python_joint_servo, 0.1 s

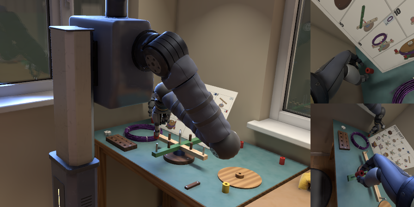R joints 28 27 -77 136 13 -82 37, 272 32 155, -1 0 -100, 62 79 0, 8, tips 15 30 124, 15 60 125, 7 45 63, -10 42 56, -22 42 51. L joints 25 40 -24 70 28 -51 16, 608 451 59, -2 14 -99, -99 -14 0, 19, tips 15 -23 125, 15 -71 126, 6 -43 75, -10 -40 66, -21 -39 59. Torso joints 778. Base. Camera -588 -953 658, 63 73 -28, 76 -64 4
right.servo_j([0.481, 0.463, -1.348, 2.367, 0.227, -1.429, 0.640])
right.gripper.move(0.008)
right.move_thumb(0.015, 0.030, 0.124)
right.move_index(0.015, 0.060, 0.125)
right.move_middle(0.007, 0.045, 0.063)
right.move_ring(-0.010, 0.042, 0.056)
right.move_little(-0.022, 0.042, 0.051)
left.servo_j([0.445, 0.700, -0.413, 1.226, 0.480, -0.890, 0.280])
left.gripper.move(0.019)
left.move_thumb(0.015, -0.023, 0.125)
left.move_index(0.015, -0.071, 0.126)
left.move_middle(0.006, -0.043, 0.075)
left.move_ring(-0.010, -0.040, 0.066)
left.move_little(-0.021, -0.039, 0.059)
torso.move(0.778)
base.move(0.000, 0.000, 0.000)

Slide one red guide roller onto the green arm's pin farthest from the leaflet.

right.servo_j([0.475, 0.477, -1.345, 2.356, 0.234, -1.400, 0.637])
right.gripper.move(0.000)
right.move_thumb(0.016, 0.041, 0.121)
right.move_index(0.017, 0.048, 0.121)
right.move_ring(-0.010, 0.043, 0.056)
right.move_little(-0.021, 0.041, 0.051)
left.move_index(0.015, -0.070, 0.125)
left.move_ring(-0.010, -0.040, 0.065)
left.move_little(-0.021, -0.039, 0.060)
